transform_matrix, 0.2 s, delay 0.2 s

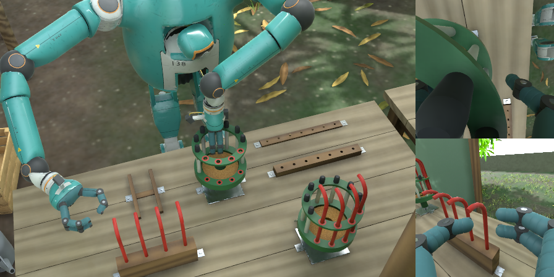R 656 -388 225, 81 58 -10, 59 -81 0, 26, tips 0 -22 130, 12 21 130, -12 21 130. L 434 -10 139, 0 -1 -100, -98 18 0, 56, tips 0 37 146, 12 -36 146, -12 -36 147. Base. Camera 1363 -259 1273, -63 16 -76, 28 96 -4
right matrix: 0.080 0.587 0.805 0.656 0.056 -0.809 0.585 -0.388 0.995 -0.002 -0.098 0.225; gripper: 0.026; thumb: 0.000 -0.022 0.130; index: 0.012 0.021 0.130; middle: -0.012 0.021 0.130
left matrix: -0.183 -0.983 0.002 0.434 -0.983 0.183 -0.007 -0.010 0.006 -0.004 -1.000 0.139; gripper: 0.056; thumb: 0.000 0.037 0.146; index: 0.012 -0.036 0.146; middle: -0.012 -0.036 0.147
base: 0.000 0.000 0.000

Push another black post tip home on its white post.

right matrix: 0.076 0.587 0.806 0.657 0.056 -0.809 0.585 -0.388 0.995 0.001 -0.095 0.228
left matrix: -0.441 -0.898 0.000 0.445 -0.898 0.441 0.004 0.020 -0.003 0.002 -1.000 0.150; thumb: 0.000 0.038 0.146; middle: -0.012 -0.036 0.146
